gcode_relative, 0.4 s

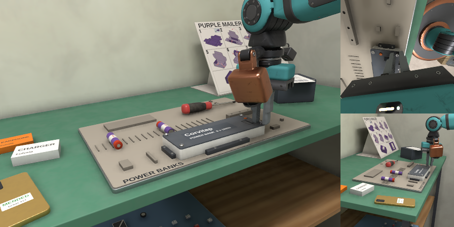R 402 -23 900, 0 0 -100, -96 -30 0, 13. Camera 25 431 1106, 82 -47 -32, -51 -86 -5

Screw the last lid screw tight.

G91 G1 X0.2 Y-0.5 Z0.1 A0.1 B-0.2 C44.1 S13.0
